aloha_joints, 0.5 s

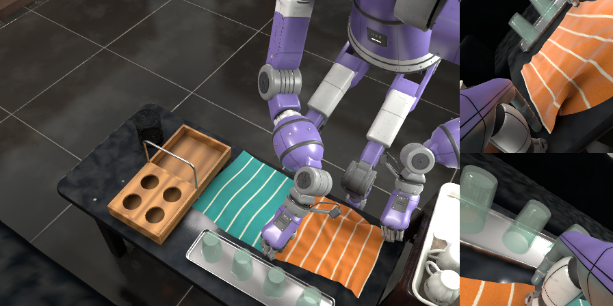R joints 54 -1 -55 73 -26 -67 74, 501 50 453, 7 0 -100, 98 -17 7, 5, tips 14 32 125, 16 61 125, 7 44 74, -10 40 66. L joints 2 41 -29 118 -32 -56 64, 271 258 452, -1 24 -97, -100 -6 0, 4, tips 14 -34 124, 15 -61 125, 7 -44 74, -10 -40 66. Torso joints 231. Base. Camera 958 252 1485, -49 -38 -79, -61 79 0
[0.040, 0.721, -0.502, 2.051, -0.553, -0.973, 1.117, 0.04, 0.014, -0.034, 0.124, 0.015, -0.061, 0.125, 0.007, -0.044, 0.074, -0.010, -0.040, 0.066, 0.950, -0.011, -0.965, 1.268, -0.452, -1.161, 1.284, 0.06, 0.014, 0.032, 0.125, 0.016, 0.061, 0.125, 0.007, 0.044, 0.074, -0.010, 0.040, 0.066, 0.231, 0.000, 0.000, 0.000]

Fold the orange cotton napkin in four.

[0.029, 0.803, -0.447, 2.201, -0.420, -1.032, 1.064, 0.33, 0.015, -0.014, 0.125, 0.015, -0.080, 0.126, 0.006, -0.044, 0.073, -0.010, -0.040, 0.066, 0.910, 0.039, -0.967, 1.503, -0.417, -1.293, 1.162, 0.32, 0.015, 0.014, 0.124, 0.015, 0.079, 0.125, 0.007, 0.044, 0.074, -0.010, 0.040, 0.065, 0.231, 0.000, 0.000, 0.000]
